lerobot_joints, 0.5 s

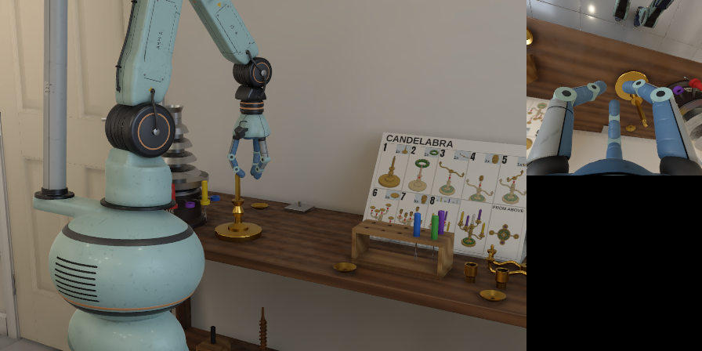R joints 19 3 137 4 36 -96, 283 -99 205, -2 1 -100, 28 96 0, 28, tips 0 -22 147, 19 11 146, -19 11 146. Torso joints 304. Base. Camera -1218 -1047 626, 83 50 -24, 52 -85 0
{"j1.pos": 19.2, "j2.pos": 2.6, "j3.pos": 136.9, "j4.pos": 3.6, "j5.pos": 36.4, "j6.pos": -95.7, "grip.pos": 20, "thumb_x.pos": 0.0, "thumb_y.pos": -21.9, "thumb_z.pos": 146.7, "index_x.pos": 19.1, "index_y.pos": 11.3, "index_z.pos": 146.2, "middle_x.pos": -18.6, "middle_y.pos": 11.0, "middle_z.pos": 146.5, "t1.pos": 303.7, "forward.pos": 0.0, "left.pos": 0.0, "turn_left.pos": 0.0}

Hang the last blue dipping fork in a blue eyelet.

{"j1.pos": 36.1, "j2.pos": 12.4, "j3.pos": 124.6, "j4.pos": 4.9, "j5.pos": 39.5, "j6.pos": -103.7, "grip.pos": 20, "thumb_x.pos": 0.0, "thumb_y.pos": -22.0, "thumb_z.pos": 146.6, "index_x.pos": 19.2, "index_y.pos": 11.4, "index_z.pos": 146.2, "middle_x.pos": -18.5, "middle_y.pos": 11.1, "middle_z.pos": 146.4, "t1.pos": 303.6, "forward.pos": 0.0, "left.pos": 0.0, "turn_left.pos": 0.0}
